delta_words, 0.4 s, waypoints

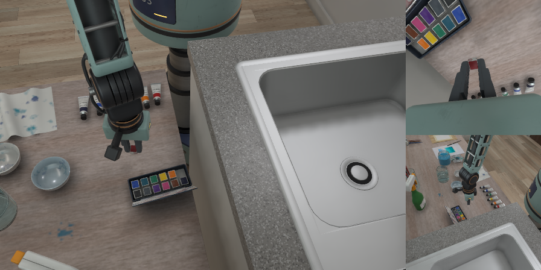R -130 669 400, 0 100 0, -100 0 3, 15. Camera 707, 3 83 56, 100 -4 0

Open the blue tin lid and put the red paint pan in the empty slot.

R right 99 down 5 near 34 ccw 19 close 4
